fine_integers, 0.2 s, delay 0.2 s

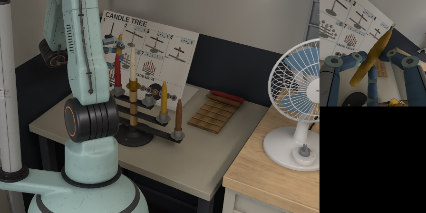R 403 27 258, 70 -66 -28, -63 -75 18, 25, tips 0 -20 146, 17 10 145, -19 10 146. Base. Camera -1080 -330 1039, 83 12 -55, 16 -99 2
40318,2654,25784,20691,-5975,14384,2474,0,-2012,14614,1729,1000,14550,-1852,994,14550,0,0,0

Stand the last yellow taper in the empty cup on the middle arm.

34192,5645,23870,17854,-7794,16202,988,0,-716,14017,1326,15,14157,-1651,280,14290,7,-5,1
